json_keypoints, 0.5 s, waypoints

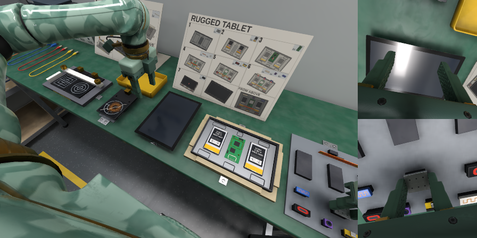R 413 -315 829, 1 0 -100, 0 -100 0, 33. L 455 320 934, 0 0 -100, 100 1 0, 66. Base. Camera 175 36 1264, 53 29 -80, 49 -87 0
{"right": {"points": [412.2, -315.3, 949.2, 413.4, -288.9, 829.2, 413.6, -341.7, 829.2]}, "left": {"points": [454.9, 320.8, 1053.9, 497.5, 320.9, 933.8, 411.8, 320.1, 934.0]}, "base": [0.0, 0.0, 0.000]}

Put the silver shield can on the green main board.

{"right": {"points": [411.9, -313.3, 964.1, 413.3, -291.8, 844.1, 413.6, -334.5, 844.1]}, "left": {"points": [455.6, 320.3, 1053.7, 498.4, 320.3, 933.6, 412.6, 319.6, 933.8]}}
